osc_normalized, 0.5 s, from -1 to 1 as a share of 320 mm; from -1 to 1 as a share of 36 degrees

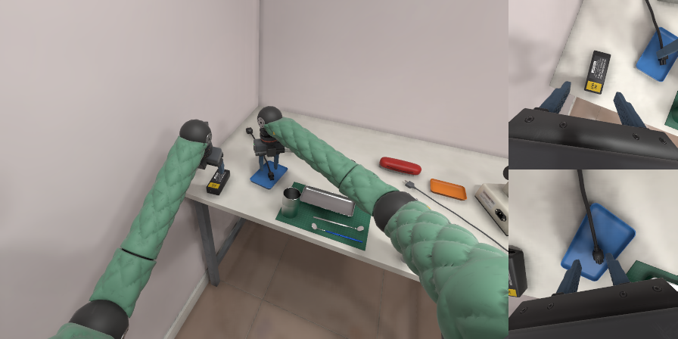R 920 -322 856, -4 0 -100, -11 -99 0, 46. L 891 -91 931, 39 -16 -91, -53 -85 -8, 80. Camera 149 -29 1540, 73 -22 -65, -29 -96 0

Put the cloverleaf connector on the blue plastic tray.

[-0.072, 0.010, 0.197, -0.046, -0.495, 0.001, 0.17, -0.001, 0.002, 0.002, 0.000, 0.000, 0.000, -0.45]
